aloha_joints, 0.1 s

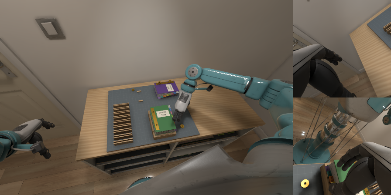R joints 43 62 -55 97 103 -85 -97, 341 -308 142, -1 -2 -100, -53 85 -1, 41, tips 15 18 124, 24 73 126, 6 74 125. L joints 15 32 -14 138 21 -102 33, 400 237 236, 0 0 -100, -100 0 0, 96, tips 15 12 123, 21 -106 124, 4 -106 125. Torso joints 372. Base. Head -23 50. Camera 117 -30 664, 59 -25 -77, -39 -92 0
[0.265, 0.555, -0.241, 2.415, 0.370, -1.781, 0.572, 1.00, 0.015, 0.012, 0.123, 0.021, -0.106, 0.124, 0.004, -0.106, 0.125, 0.743, 1.084, -0.952, 1.692, 1.803, -1.481, -1.695, 0.42, 0.015, 0.018, 0.124, 0.024, 0.073, 0.126, 0.006, 0.074, 0.125, 0.372, 0.000, 0.000, 0.000, -0.405, 0.880]

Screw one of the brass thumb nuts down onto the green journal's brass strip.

[0.265, 0.555, -0.242, 2.415, 0.370, -1.782, 0.572, 1.00, 0.015, 0.012, 0.123, 0.021, -0.106, 0.124, 0.004, -0.106, 0.125, 0.730, 1.092, -0.971, 1.634, 1.785, -1.569, -1.931, 0.36, 0.015, 0.021, 0.124, 0.024, 0.071, 0.126, 0.006, 0.070, 0.125, 0.372, 0.000, 0.000, 0.000, -0.403, 0.880]
